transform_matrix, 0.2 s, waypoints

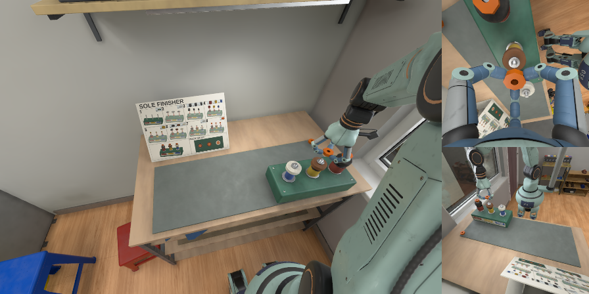R 348 -272 1032, 0 1 -100, -63 78 1, 30, tips 0 -24 132, 19 11 132, -20 11 132. Base. Camera 47 194 1534, 63 -13 -76, -21 -98 0
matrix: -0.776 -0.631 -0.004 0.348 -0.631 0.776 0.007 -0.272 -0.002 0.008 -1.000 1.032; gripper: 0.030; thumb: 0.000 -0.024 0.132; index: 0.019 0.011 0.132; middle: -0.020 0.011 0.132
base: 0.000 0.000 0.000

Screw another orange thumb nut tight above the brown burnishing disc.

matrix: -0.776 -0.631 -0.004 0.350 -0.631 0.776 0.007 -0.272 -0.002 0.008 -1.000 1.004; gripper: 0.015; thumb: 0.000 -0.020 0.130; index: 0.014 0.008 0.129; middle: -0.015 0.008 0.130
